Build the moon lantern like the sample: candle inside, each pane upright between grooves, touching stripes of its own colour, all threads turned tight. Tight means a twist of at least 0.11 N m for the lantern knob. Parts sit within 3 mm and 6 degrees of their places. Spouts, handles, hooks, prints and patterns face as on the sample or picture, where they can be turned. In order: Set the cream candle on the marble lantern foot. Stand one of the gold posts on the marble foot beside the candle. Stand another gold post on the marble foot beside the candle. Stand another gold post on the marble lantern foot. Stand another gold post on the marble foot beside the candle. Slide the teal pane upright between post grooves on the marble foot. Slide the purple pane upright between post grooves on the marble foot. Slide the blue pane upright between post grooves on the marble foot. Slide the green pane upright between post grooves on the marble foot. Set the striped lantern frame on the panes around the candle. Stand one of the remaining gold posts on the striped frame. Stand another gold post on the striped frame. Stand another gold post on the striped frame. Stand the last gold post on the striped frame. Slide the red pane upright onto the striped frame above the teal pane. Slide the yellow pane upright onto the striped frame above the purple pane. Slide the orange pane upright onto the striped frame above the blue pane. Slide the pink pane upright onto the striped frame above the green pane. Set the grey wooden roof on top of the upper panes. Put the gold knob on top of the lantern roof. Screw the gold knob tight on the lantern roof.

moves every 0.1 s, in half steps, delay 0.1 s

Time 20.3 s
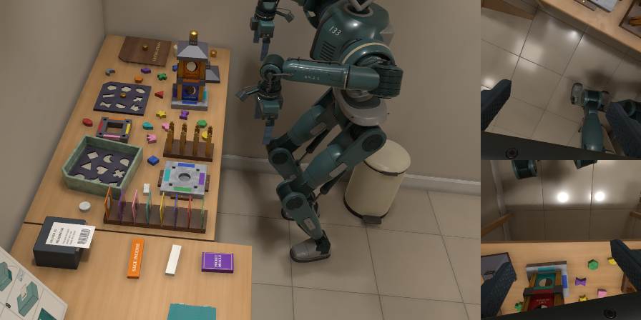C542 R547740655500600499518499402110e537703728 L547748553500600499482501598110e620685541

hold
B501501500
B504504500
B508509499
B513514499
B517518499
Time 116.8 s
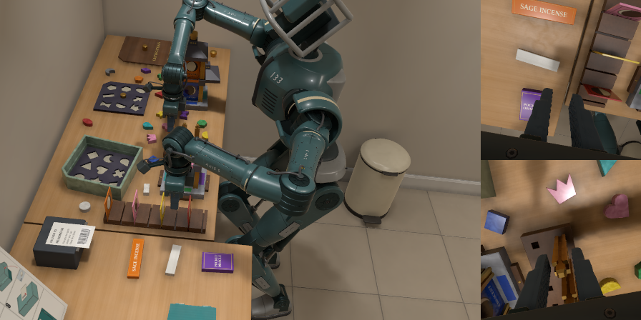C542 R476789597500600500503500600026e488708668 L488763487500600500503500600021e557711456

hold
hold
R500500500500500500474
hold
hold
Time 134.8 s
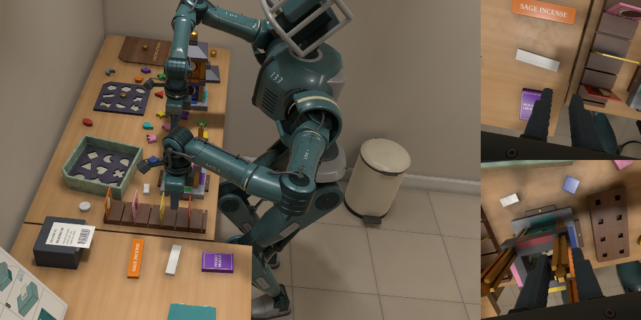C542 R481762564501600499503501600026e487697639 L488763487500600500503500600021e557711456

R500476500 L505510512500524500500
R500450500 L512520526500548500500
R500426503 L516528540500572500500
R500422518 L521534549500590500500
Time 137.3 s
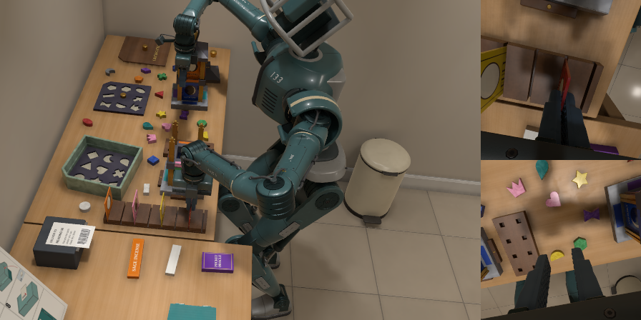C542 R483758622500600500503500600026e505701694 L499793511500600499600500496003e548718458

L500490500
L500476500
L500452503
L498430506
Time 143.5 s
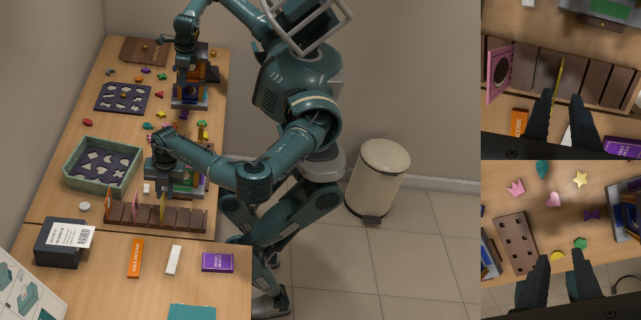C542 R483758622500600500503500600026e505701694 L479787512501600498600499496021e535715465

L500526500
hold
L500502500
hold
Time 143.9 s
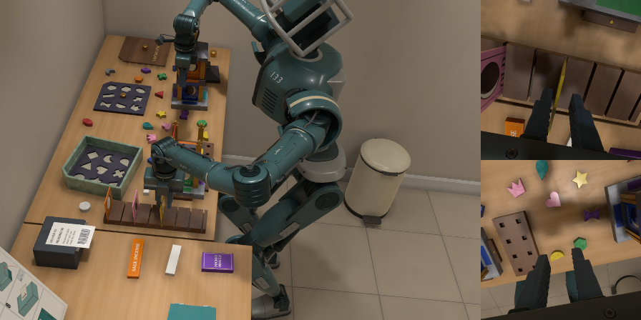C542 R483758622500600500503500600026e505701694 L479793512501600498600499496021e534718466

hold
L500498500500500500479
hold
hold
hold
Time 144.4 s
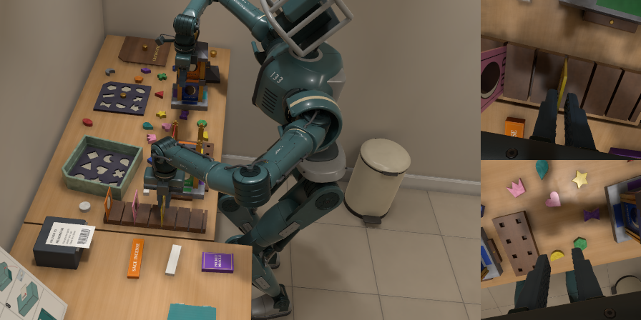C542 R483758622500600500503500600026e505701694 L479793512500600498600499496006e534718466

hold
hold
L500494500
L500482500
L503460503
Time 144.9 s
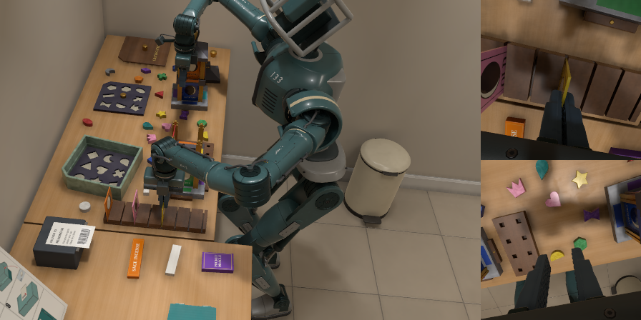C542 R483758622500600500503500600026e505701694 L479793512500600498600500496002e534718466

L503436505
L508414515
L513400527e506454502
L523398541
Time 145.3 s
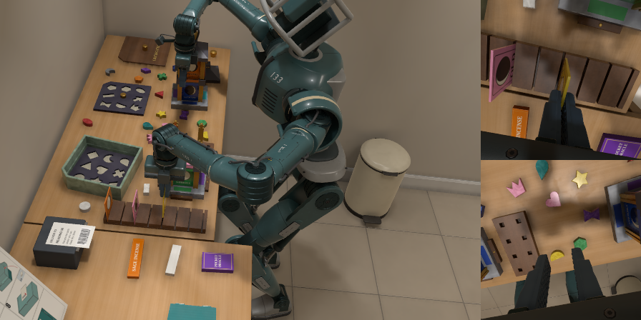C542 R483758622500600500503500600026e505701694 L480780513500600498600500496003e535713465

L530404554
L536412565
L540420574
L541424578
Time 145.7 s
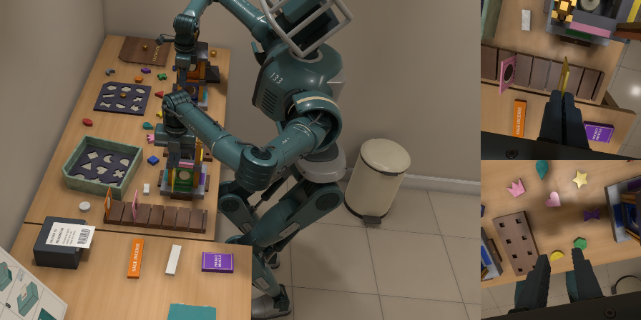C542 R483758622500600500503500600026e505702694 L486759525500600498600500497002e534704468

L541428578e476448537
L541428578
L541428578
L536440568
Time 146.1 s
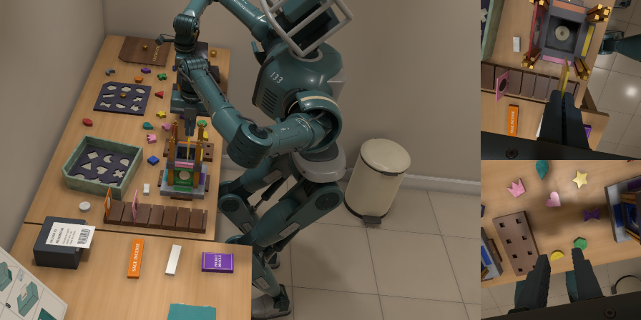C542 R483758622500600500503500600026e505701694 L494743541500600498600500497002e529693476

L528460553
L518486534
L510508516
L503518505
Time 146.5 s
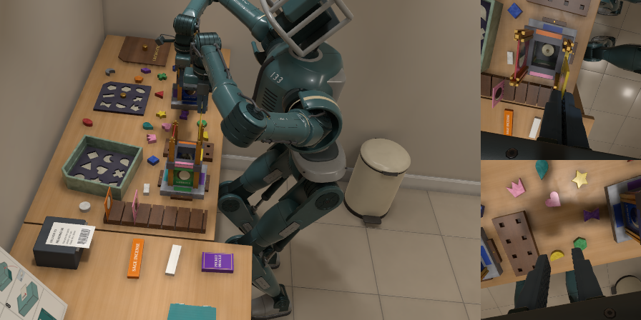C542 R483758622500600500503500600026e505701694 L501734553500600498600500497002e525686483

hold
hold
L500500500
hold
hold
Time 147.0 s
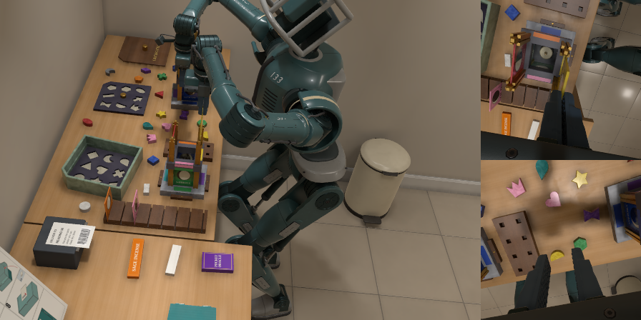C542 R483758622500600500503500600026e505701694 L501736554500600499600500497002e525687483

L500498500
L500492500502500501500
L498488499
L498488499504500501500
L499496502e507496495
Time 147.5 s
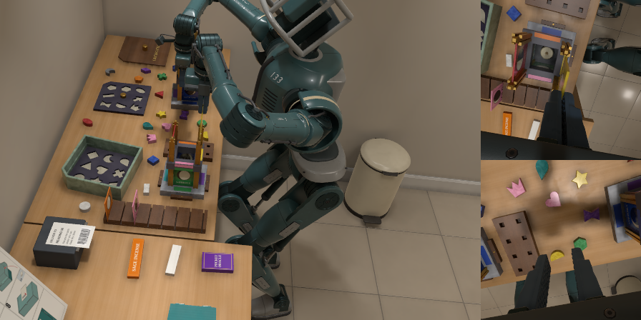C542 R483758622500600500503500600026e505701694 L501734554500600500600500497002e525687483

L500504500
L500508500
L500510500
L500510500
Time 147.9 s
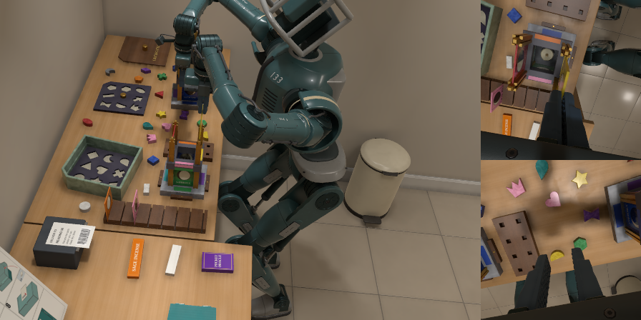C542 R483758622500600500503500600026e505701694 L501735554499600501600501497002e526687482

L500510500
L500510500
L500510500
L500508500
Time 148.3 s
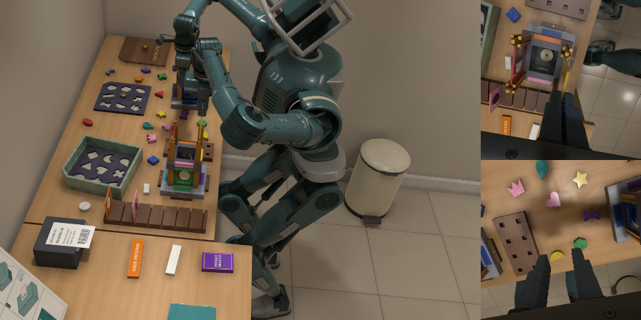C542 R483758622500600500503500600026e505701694 L501737554499600501600501497002e525688482

L500508500
hold
hold
hold
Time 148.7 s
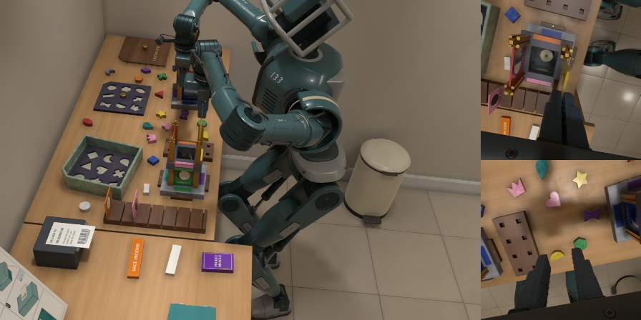C542 R483758622500600500503500600026e505701694 L501739554499600501600501497002e525688482

L500514500
L500530500
L500550500
L500562500
L501560498e493522496
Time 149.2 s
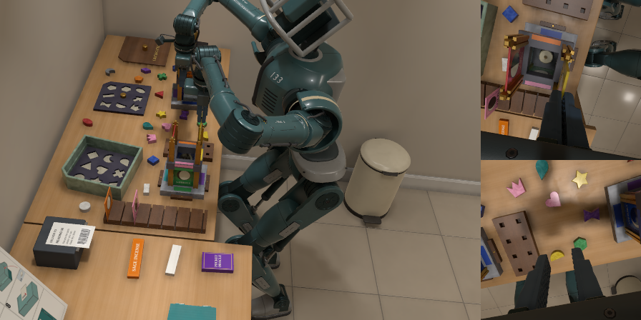C542 R483758622500600500503500600026e505701694 L501745554499600501600501497002e524691482

L503552500e495516496
L502536501
L500524500
L498512499
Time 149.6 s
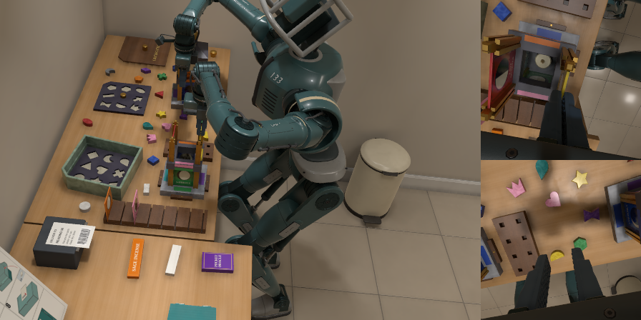C542 R483758622500600500503500600026e505702694 L501756554499600501600501497002e522696481

hold
hold
L500502500500500500519
hold
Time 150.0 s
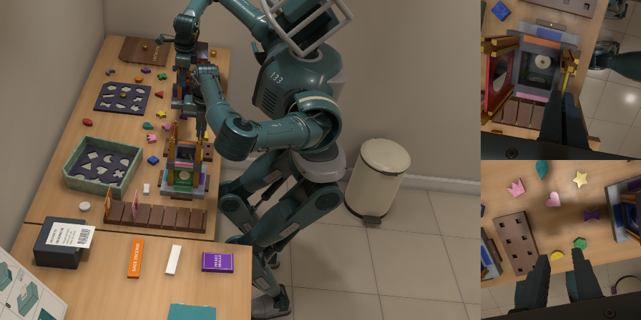C542 R483758622500600500503500600026e505702694 L501758554499600501600501497002e522696481

hold
hold
hold
hold
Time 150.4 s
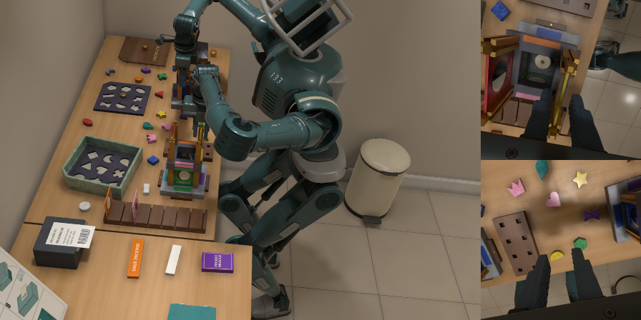C542 R483758622500600500503500600026e505702694 L501758554499600501600501497021e522696481

L500492500
L500478500
L497460497
L490446494
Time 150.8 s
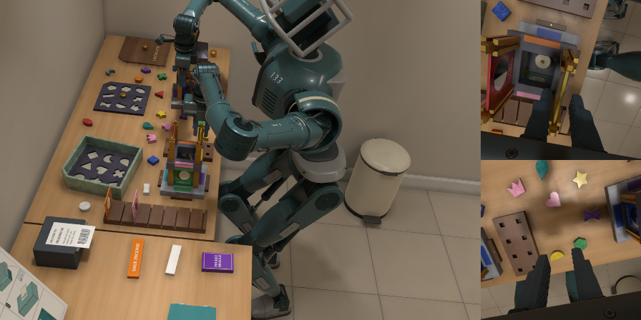C542 R483758622500600500503500600026e505702694 L501756554499600501600501496021e522696481

L470454482
L445478466e509500489
L422502449e505512488
L407516439e498524490
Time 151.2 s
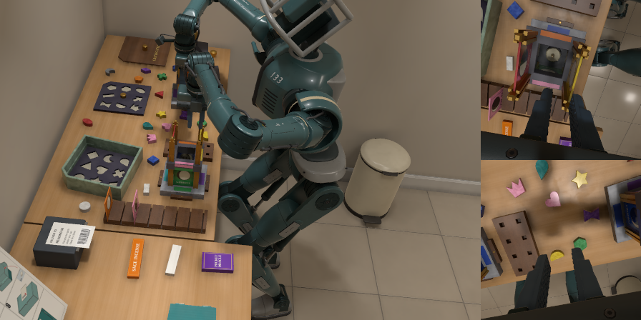C542 R483758622500600500503500600026e505701694 L495747550499600501600501497021e524694480

L400520435e493524496
L397522436497500500500e486522504
L396522434e478522513
L396524434e476520519
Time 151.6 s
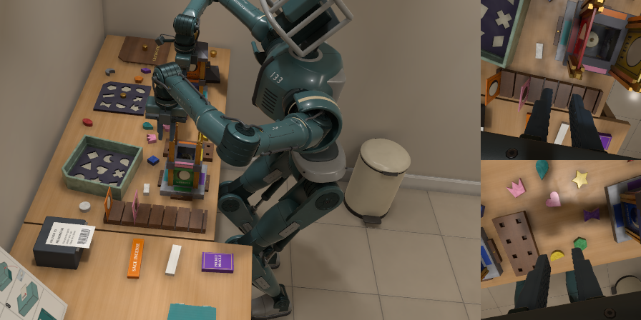C542 R483758622500600500503500600026e505701694 L474751536500600500600500497021e523698479

L396526434e471522525
L399530437e467520532
L408548442
L420572449496500502500
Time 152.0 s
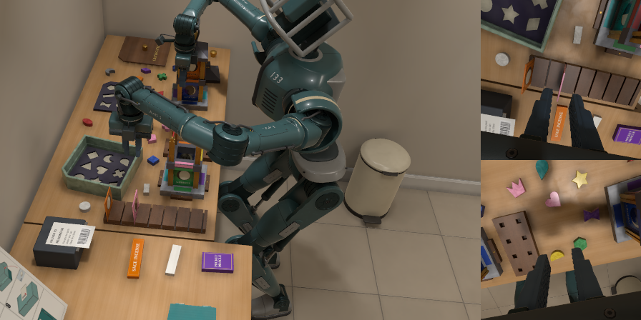C542 R483758622500600500503500600026e505701694 L452756522501600500600499497021e517703484

L441594465
L464612480
L482612493
L494598500e495546506
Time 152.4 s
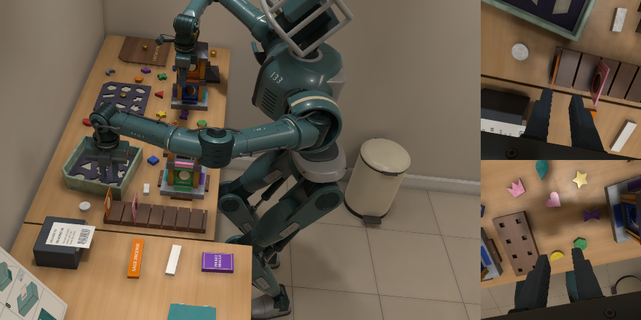C542 R483758622500600500503500600026e505701694 L440775514501600498600499497021e510714490

L499576502e495530506
L499552502
L499530502
hold
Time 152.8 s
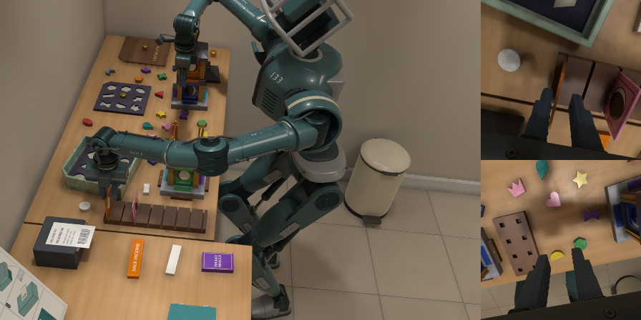C542 R483758622500600500503500600026e505701694 L439792513500600498600500496021e509722492

hold
L500498500
hold
L500500500500500500479
hold
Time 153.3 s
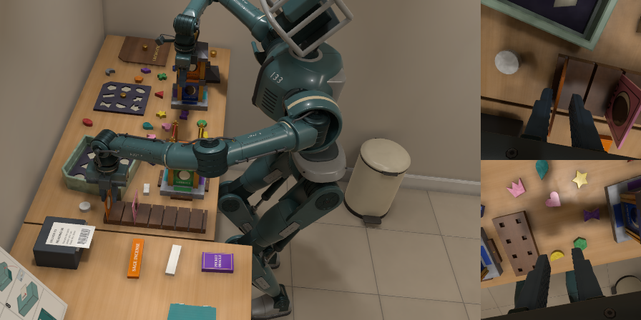C542 R483758622500600500503500600026e505701694 L439793514500600498600500496021e509722492

hold
hold
hold
hold
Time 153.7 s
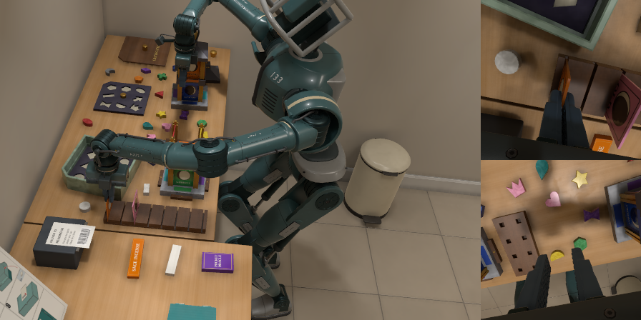C542 R483758622500600500503500600026e505701694 L439793514500600498600500496002e509722492

L500492500
L500480500
L502458501
L503432503500498500500
L509408508500492500500
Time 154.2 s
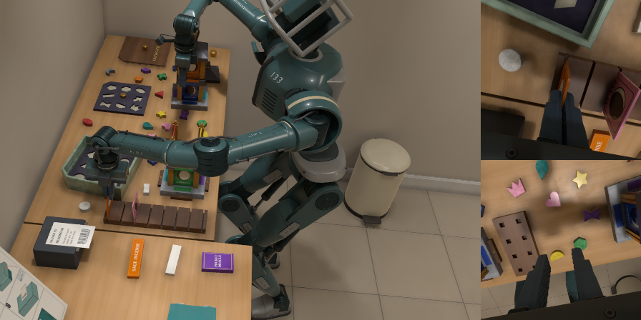C542 R483758622500600500503500600026e505701694 L439789514500600498600500496002e509720491

L518394516501486498500e512442489
L529394528501476498500e513438490
L540398540500466500500
L551408549500458500500
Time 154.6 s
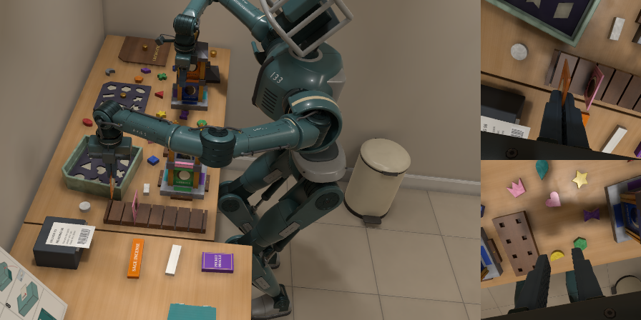C542 R483758622500600500503500600026e505701694 L443768517500600498600500507002e512709489

L560418556501450498500
L567430566501442498500
L574442571500436500500e520450498
L577448574500432500500
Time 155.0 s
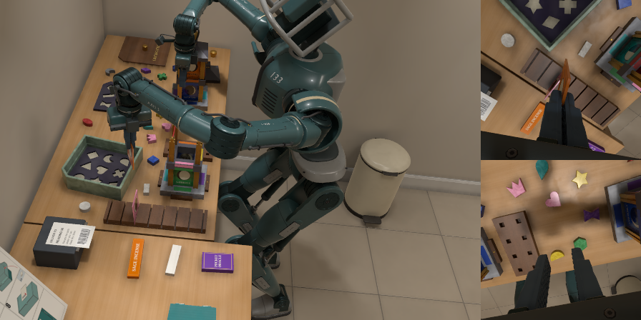C542 R483758622500600500503500600026e505701694 L455750529500600498591501543002e516699486

L578452575501432498500
L580456576501432498500
L580456576501432498500
L577456576501432498500e512448529
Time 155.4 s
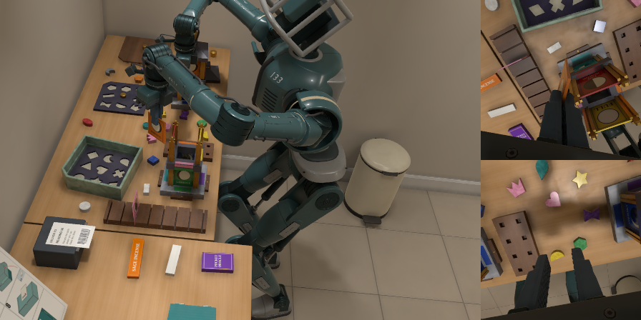C542 R483758622500600500503500600026e505701694 L471739545499600498559502581002e520689488

L574458574501434498500e513446534
L564474563501444498500e510458532
L549498547501458498500e505474522
L531520529501472498500
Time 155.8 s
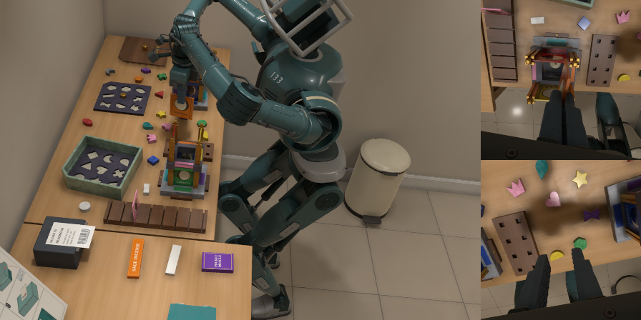C542 R483758622500600500503500600026e505702694 L487731560500600499516501599002e522679494

L512532513
L503528505
L499514502500500500500
hold
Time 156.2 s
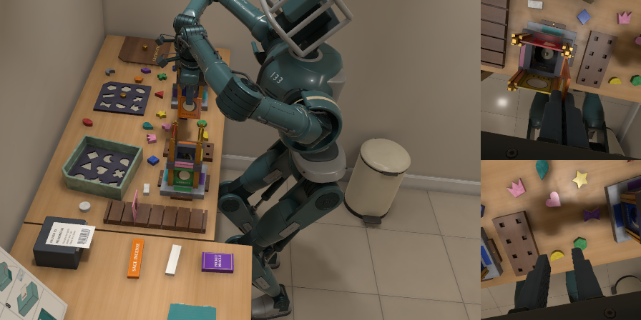C542 R483758622500600500503500600026e505701694 L491736564500600499504501600002e521679496

hold
L501510498
L501520498
L500526500
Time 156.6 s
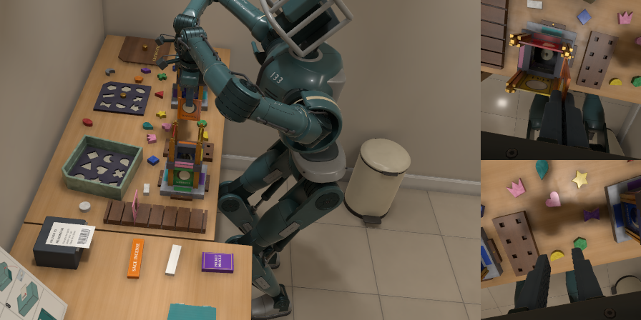C542 R483758622500600500503500600026e505701694 L491738564500600499504501600002e521679496

L500528500
L500534500
L500542500
L500554500e490516499
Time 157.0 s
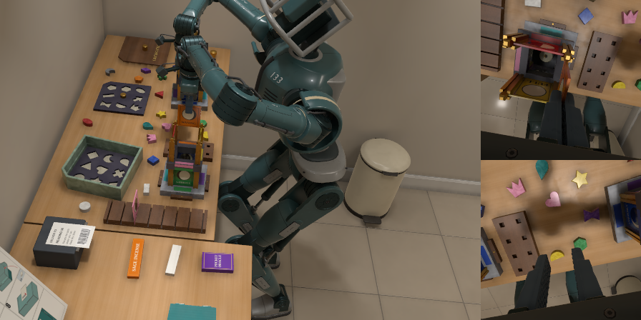C542 R483758622500600500503500600026e505701694 L491745564500600499504501600002e520682495

L501566498e486520501
L500564500e486522501
L500554500
L500538500
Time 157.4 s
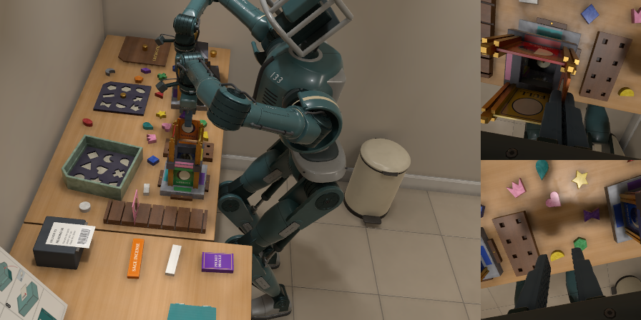C542 R483758622500600500503500600026e505701694 L491758564500600499504501600002e517686495

L500524500
L500512500
hold
L501502498
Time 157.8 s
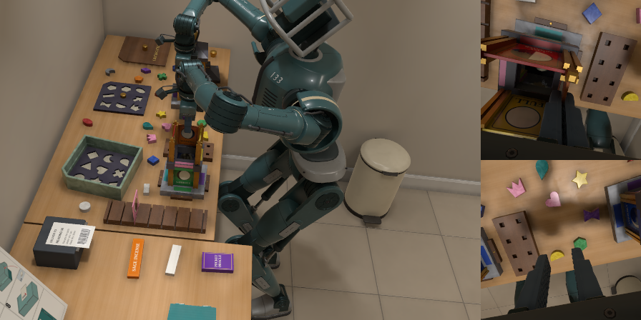C542 R483758622500600500503500600026e505701694 L491762564500600499504501600002e515689496

hold
L500502500500498500519
hold
hold
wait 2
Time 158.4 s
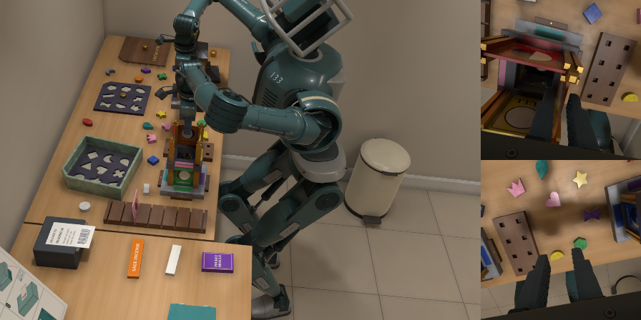C542 R483758622500600500503500600026e505702694 L491763564500600499503501600020e515689496

hold
L500498500
L500486500
L498468499
L498442496500498500500
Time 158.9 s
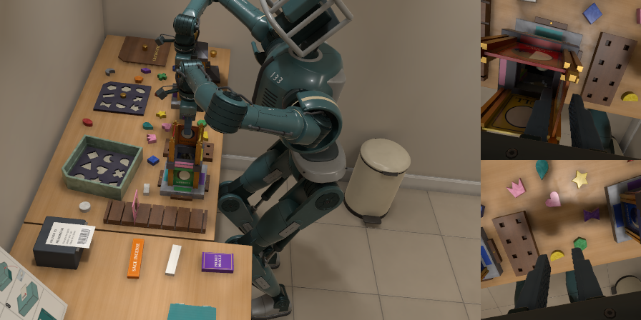C542 R483758622500600500503500600026e505702694 L491762564500600499503501600021e515688496

L493428489500492500500e522468493
L482442469500472500500
L465468446500452500500
L449498422498430499500
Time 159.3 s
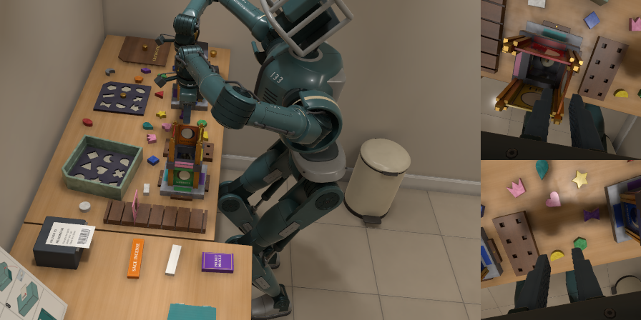C542 R483758622500600500503500600026e505701694 L489749561500600499494501600021e520683493

L439518405498416499500e524510460
L434528396499408502500e524512463
L434528396499408502500e519514469
L434530396499408502500e511518475
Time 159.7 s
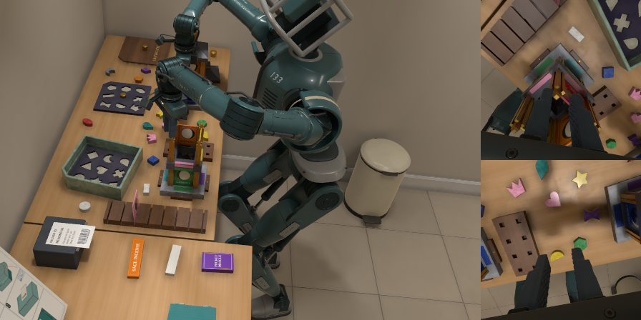C542 R483758622500600500503500600026e505702694 L477751541501600499439501579021e525685485

L436538400499410502500e503520481
L442558411499420502500
L452582424499434502500
L468604451499456502500e479564487
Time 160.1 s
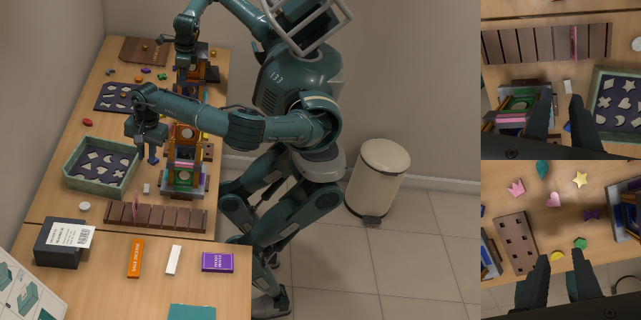C542 R483758622500600500503500600026e505701694 L464760520501600499403501526021e525690481

L482616474499476502500e478566492
L494610492e479554500
L497592500e482540506
L500566503
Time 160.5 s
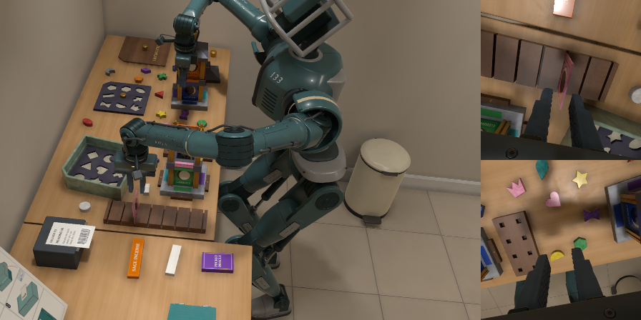C542 R483758622500600500503500600026e505701694 L459783512501600498400501503021e521702479

L502542501500500500500
L500520500
hold
hold
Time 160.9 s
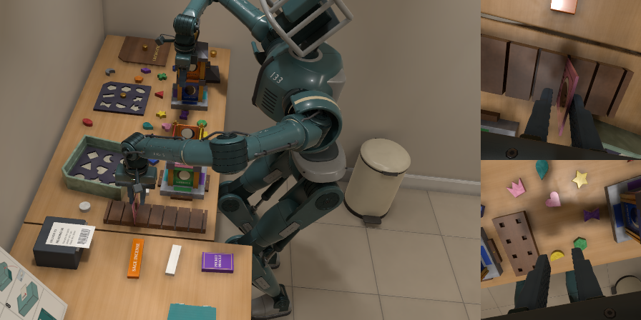C542 R483758622500600500503500600026e505701694 L459793513501600498400501503021e519707480

hold
hold
L500500500500500500479
hold
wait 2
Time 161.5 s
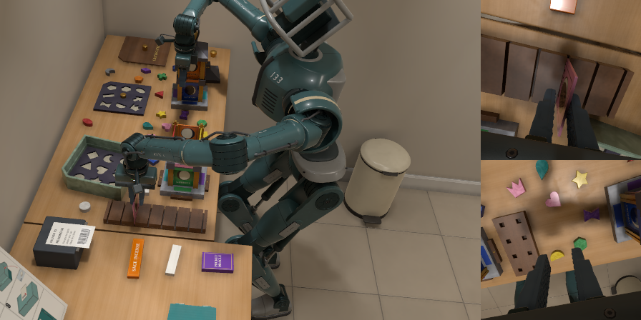C542 R483758622500600500503500600026e505701694 L459793513500600498400501504010e519707480

hold
hold
L502498501
L502484501
L502466501
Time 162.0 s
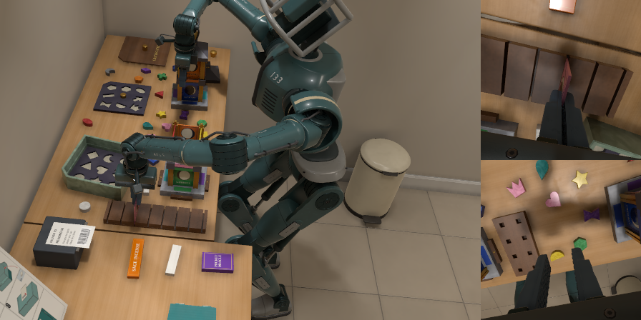C542 R483758622500600500503500600026e505701694 L459793513500600498400500504002e519707480

L504438501500504500500
L509412505500510500500
L515392516501522498500e522448495
L525386526501536498500e525444498
